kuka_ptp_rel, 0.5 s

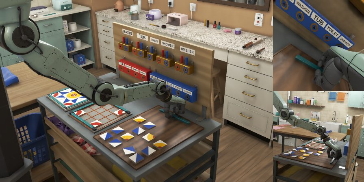R joints 20 37 43 -4 -42 6, 771 -245 8, 2 -1 -100, 91 -41 2, 2, tips 23 41 128, 25 70 130, 8 52 82, -13 49 73. Torso joints 767. Base. Camera -563 -786 893, 78 44 -45, 48 -88 -4

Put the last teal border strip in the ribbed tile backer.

PTP_REL {A1 0.08, A2 -2.93, A3 9.33, A4 2.89, A5 -6.19, A6 -4.59}
GRIP(0.0)
SET_middle({middle_x 0.0, middle_y 0.1, middle_z -4.4})
SET_ring({ring_x 0.0, ring_y 1.2, ring_z -3.3})
